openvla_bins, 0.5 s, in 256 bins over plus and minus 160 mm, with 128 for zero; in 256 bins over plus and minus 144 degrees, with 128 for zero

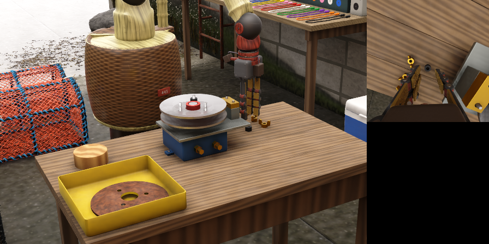R 211 -35 1826, 5 93 37, -63 32 -71, 40. Base. Camera 727, -4 -93 -37

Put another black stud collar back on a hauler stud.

128 137 133 128 128 128 67 128 128 128
